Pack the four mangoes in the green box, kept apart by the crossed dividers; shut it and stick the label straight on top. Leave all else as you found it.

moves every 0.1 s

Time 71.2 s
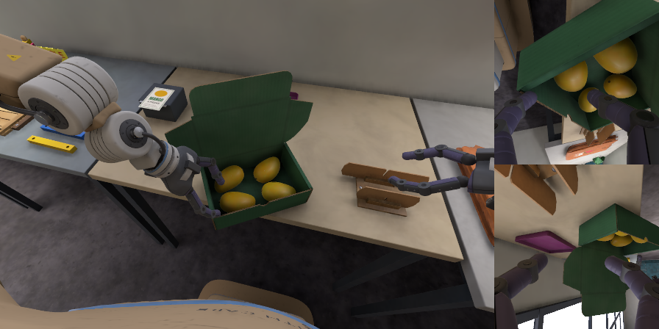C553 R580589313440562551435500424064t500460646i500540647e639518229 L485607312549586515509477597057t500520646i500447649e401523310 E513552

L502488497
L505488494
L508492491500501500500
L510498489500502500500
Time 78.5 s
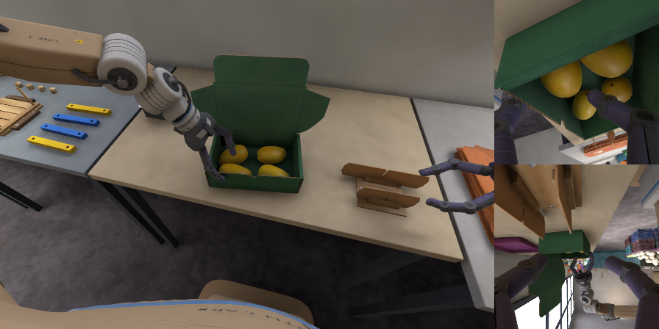C553 R600599309420555523469494405064t500460646i500540647e638539239 L489612339552586500537478590062t500520646i500442650e408528313 E513552

R506486505501495492500
R507485504501496493500
R507487503500497493500 Li500505502
R506489502500498494500
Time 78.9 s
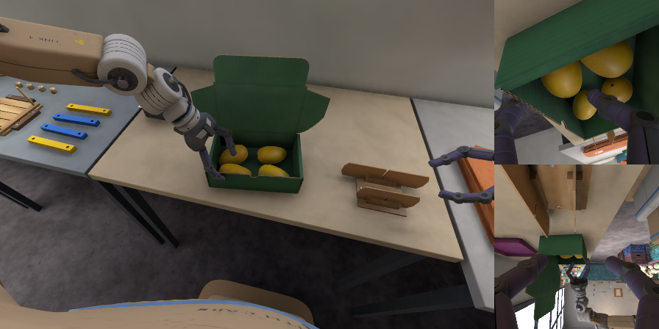C553 R603595311424562519474498403064t500460646i500540647e636532245 L489612339552586500537478590062t500520646i500442650e408528314 E513552

R505490501501498496500
R503492500501499497500
R502495500500500498500
hold
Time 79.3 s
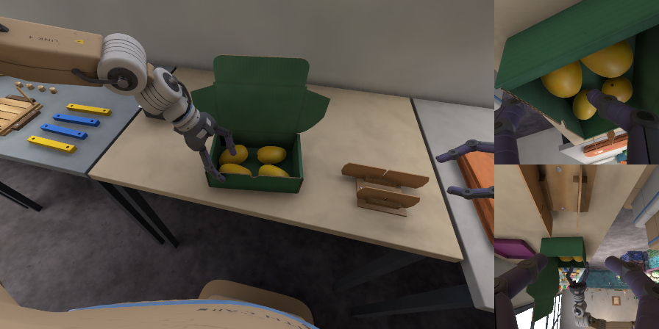C553 R605592312427566518476500403064t500460646i500540647e635529246 L489612339552586500537478590061t500520646i500442651e408528314 E513552

hold
hold
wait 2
R497499499
R496498499
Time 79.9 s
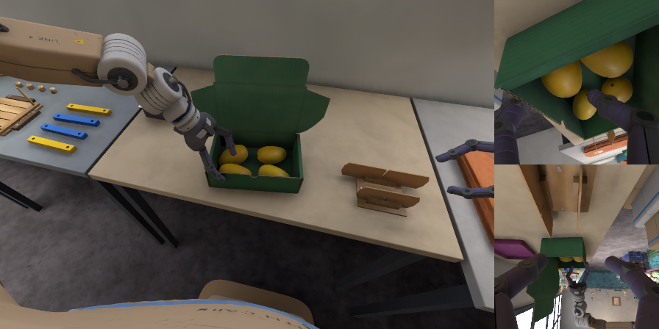C553 R605592312428567518476500403064t500460646i500540647e635529246 L489612339552586500537478590061t500520646i500442651e408528314 E513552

hold
R499498499
hold
R499500499t500506500i500494500 L499498499t500499500i500490497
R499506499t500512500i500488500 L498495495t500496499i500496499
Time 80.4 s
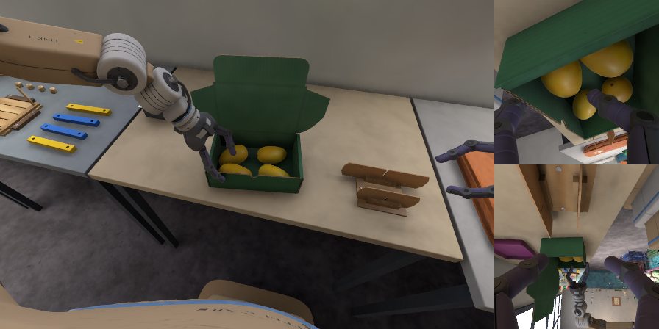C553 R605592312428567518476500403058t500463646i500537647e635529246 L489612339552586500537478590064t500519646i500439650e408528313 E513552

R499513499t500512500i500488500 L497491491t500492498i500503500
R499520499t500512500i500488500 L495483490t500492497i500511501
R499525499t500503499i500496499 L493475492t500505501i500496497
R499528498t500510497i500485496 L488470496499499498500i500501496
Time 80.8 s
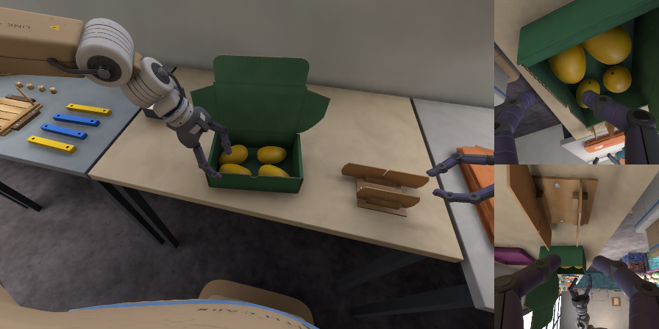C553 R605602312427567517476500403035t500474646i500525646e635533247 L487604335552585501536477590058t500516645i500442649e404524311 E513552

R499527498t500503499i500496499 L483470500498496497500t500508502i500501497e481487488
R499523499t500511498i500485496 L473475503496492495500i500507499e472493483
R499517499t500499502i500502502 L465481506495489492500i500511499e466504479
R498509499500500499500t500505499i500491498 L460484510494486490500i500511500e461510475
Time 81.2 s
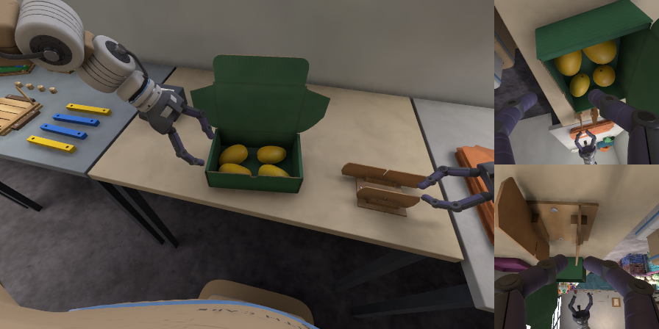C553 R605611312427567517476500403016t500483644i500515644e634539249 L477595337558581503525479595057t500521646i500448647e391522303 E513552

Rt500496502i500506503 L461486514493485490500i500511500
L464487520493485490500i500512500
L469488525494485490500i500512500
L477489532494485490500i500512500
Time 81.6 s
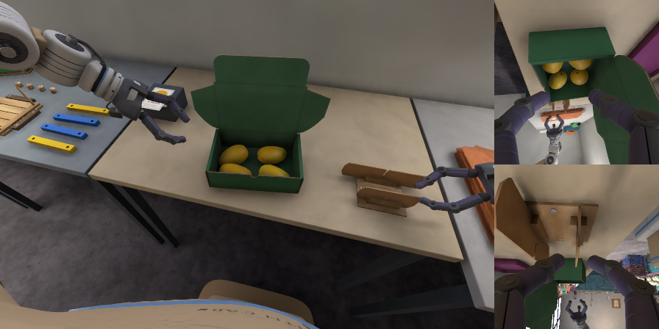C553 R605612312428567517477500403024t500479646i500520647e634539249 L462590346568572510500487599043t500521646i500462647e380527294 E513552

L484491536494485490500i500512500
L492494535494486491500i500512500
L497496531495488492500t500499500i500502500
L500497523497491494500t500495498i500506498
